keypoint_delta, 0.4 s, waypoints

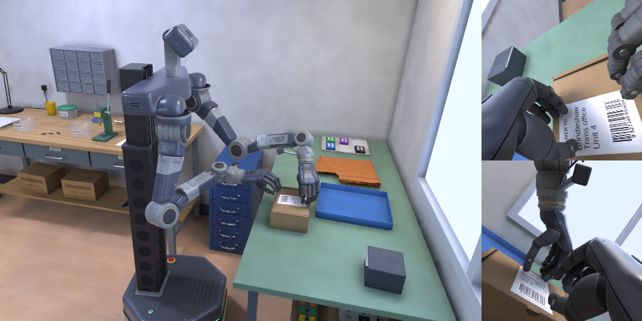R 160 696 1272, 73 66 -17, 65 -75 -15, 18, tips 15 30 124, 21 63 125, 4 63 125, -12 64 122, -28 66 110. L 271 722 1259, 0 100 -1, -9 1 100, 37, tips 15 -21 124, 21 -72 125, 4 -75 126, -12 -73 122, -27 -75 109. Base. Camera 816, 1 41 91, 100 -3 0

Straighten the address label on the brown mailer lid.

R508477431469524510495512507t500493500i500507500m500507500r500507500l500507500 L467495508501499496500500505t500500500i500500500m500502499r500500500l500501500 B500500500
